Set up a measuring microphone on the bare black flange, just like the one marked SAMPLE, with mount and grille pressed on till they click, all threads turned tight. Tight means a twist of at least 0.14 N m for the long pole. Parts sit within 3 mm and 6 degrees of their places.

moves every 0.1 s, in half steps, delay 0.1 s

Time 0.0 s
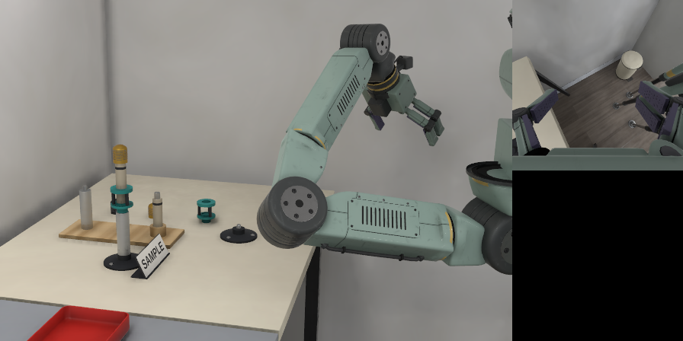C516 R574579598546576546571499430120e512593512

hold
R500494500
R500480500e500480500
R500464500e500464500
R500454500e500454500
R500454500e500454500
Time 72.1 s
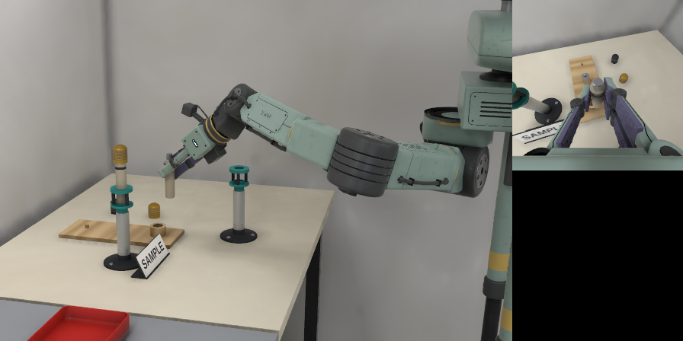C516 R454603619433564538549500587019e541572518

R577428509500514500500
R579436511500514500500
R584440511500516500500
R581454510499516498500
R575472510499514498500
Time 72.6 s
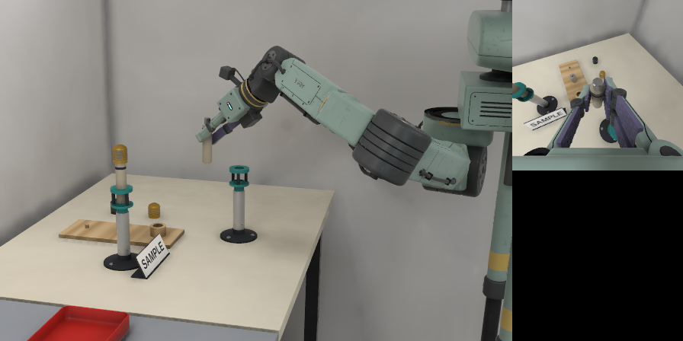C516 R475585621439564547561501579019e551566514

R562490509502510499500
R543506505502508499500
R526514504
R511516501
R502512499499502498500
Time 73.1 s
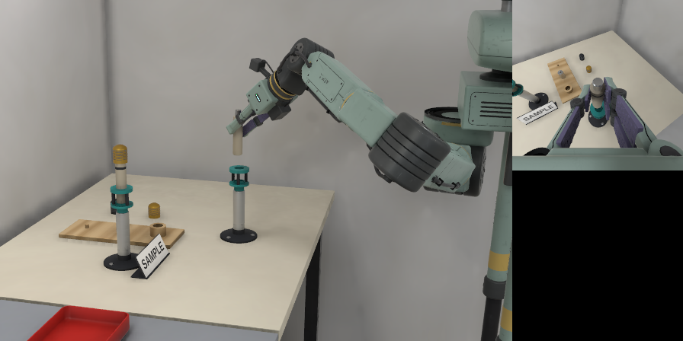C516 R490583623443564552568500574019e556567510

R500508500
R500504500
R500502500
hold
hold
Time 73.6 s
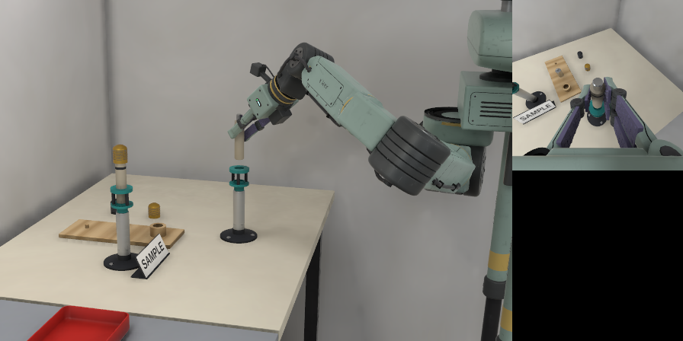C516 R490585623444565552568500573019e556568510

R500514500
R501526502
R501526502
R500518500
R502514499
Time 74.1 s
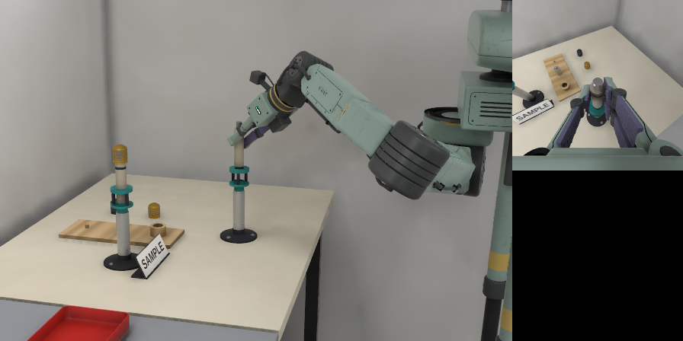C516 R489590623444564552568500573019e556570509

R500512500
hold
R500502500
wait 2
R500506500
R500512500
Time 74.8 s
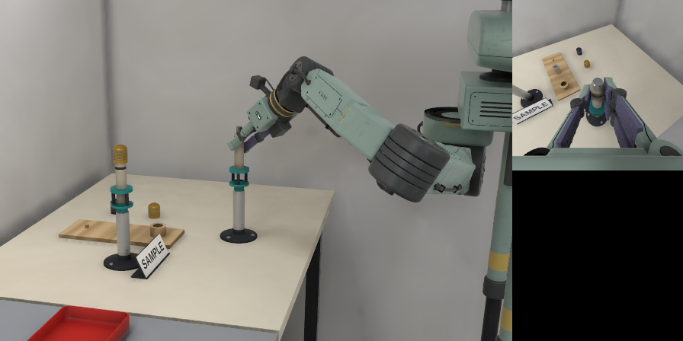C516 R490592623444564552568500573019e556571509

R500520500
R500524500
R500524500
R500520500
R499514498
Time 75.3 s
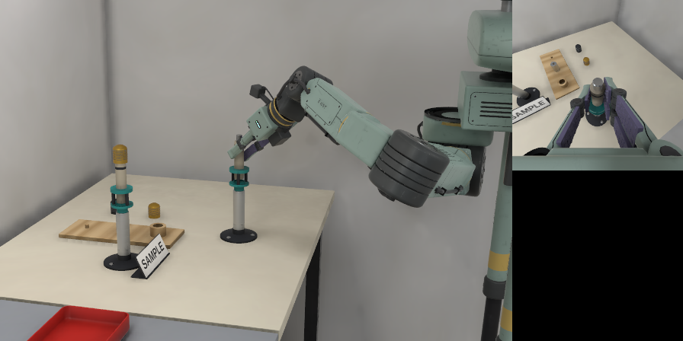C516 R490597623444564552568500573019e556573508

R500510500
hold
R500504500
hold
hold
R500506500498500501517
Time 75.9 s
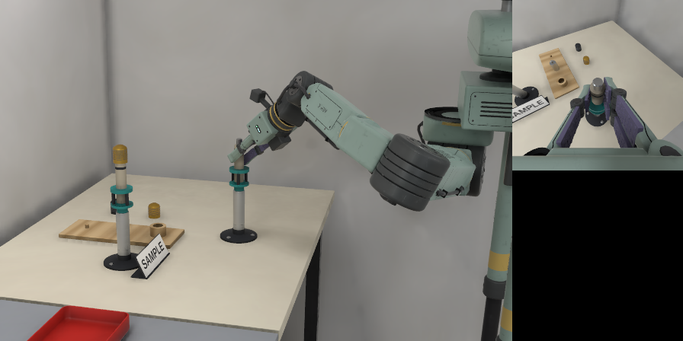C516 R490598623444564553568499573019e556574508

hold
hold
hold
hold
hold
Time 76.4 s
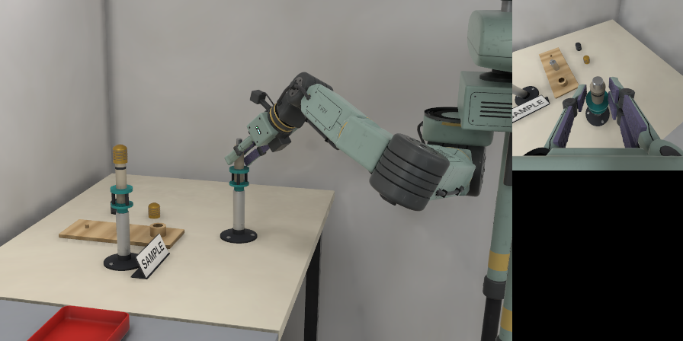C516 R490599623444564552568500573037e556574508

R500496500
R500488500
R500476500
R500462500
R492452502500502500503
R483442506502506499500
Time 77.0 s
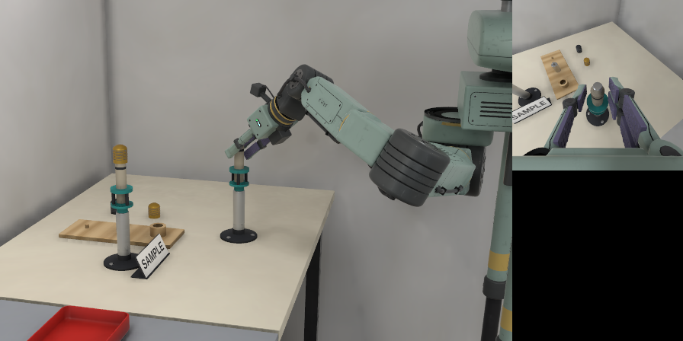C516 R489593623444564552568500573037e556571509

R466448513500510500507
R445470520500512500500
R426500527500514500506
R417530530500516500500
R415552530501518502507
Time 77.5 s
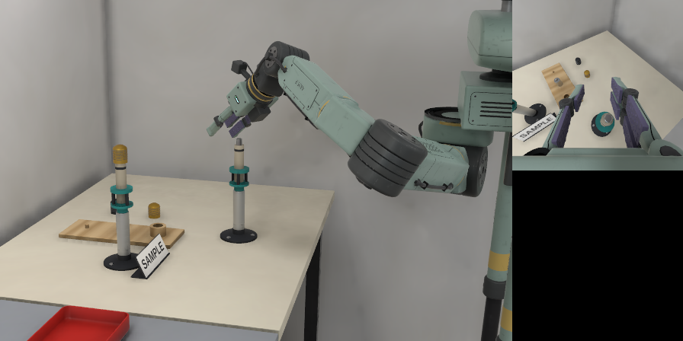C516 R476585628450565558576500565049e543573516

R419566529501518502500
R421576531501516502505
R426580532501516502500
R432582532501516502503
R436582531500516500500
